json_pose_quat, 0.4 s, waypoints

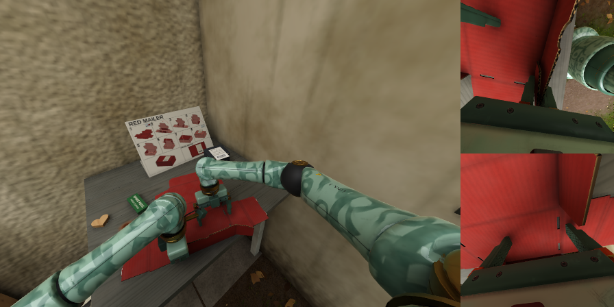R 514 -143 17, -24 0 -97, -2 -100 0, 110. L 430 0 27, -2 1 -100, -100 2 2, 12. Base. Head -26 34. Camera 160 -39 557, 75 -36 -55, -43 -90 0
{"right": {"position": [0.514, -0.143, 0.017], "rotation": [0.001, -0.993, 0.009, 0.120], "gripper": 0.110}, "left": {"position": [0.430, 0.000, 0.027], "rotation": [0.002, 0.698, -0.716, -0.009], "gripper": 0.012}, "base": [0.000, 0.000, 0.000], "head": [-0.448, 0.588]}

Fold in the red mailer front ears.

{"right": {"position": [0.512, -0.142, 0.027], "rotation": [0.001, -0.992, 0.007, 0.125]}, "left": {"position": [0.425, -0.006, 0.027], "rotation": [0.005, 0.698, -0.716, -0.009], "gripper": 0.007}}
